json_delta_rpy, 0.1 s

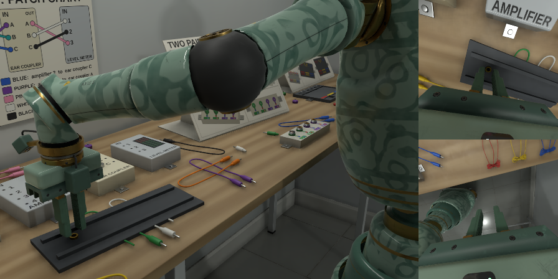R 308 -414 193, 1 1 -100, 26 -97 -1, 25. L 246 668 33, -1 0 -100, 26 -97 0, 18. Base. Camera -367 832 405, 76 -55 -35, -59 -81 0

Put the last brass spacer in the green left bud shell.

{"left": {"position": {"x": -0.1, "y": -0.1, "z": -2.6}, "grip": 0.15}}
